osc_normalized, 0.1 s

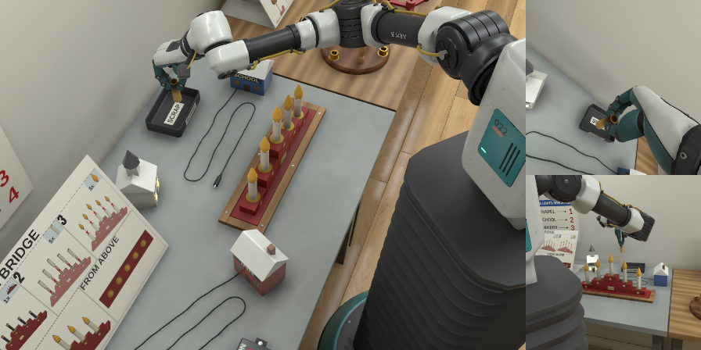R 424 -635 201, -3 -7 -100, 69 -72 3, 11, tips 15 33 124, 24 57 125, 6 59 125, -10 43 56, -22 42 51. Base. Camera 663 375 1236, -25 -53 -81, -91 42 0

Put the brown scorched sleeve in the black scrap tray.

[-0.022, -0.094, -0.003, 0.010, -0.025, -0.040, 1.00, 0.000, 0.000, 0.000, 0.000, 0.000, 0.000, 0.000, 0.000, 0.000, 0.000, 0.000, 0.000, 0.000, 0.000, 0.000, 0.000, 0.000, 0.000]
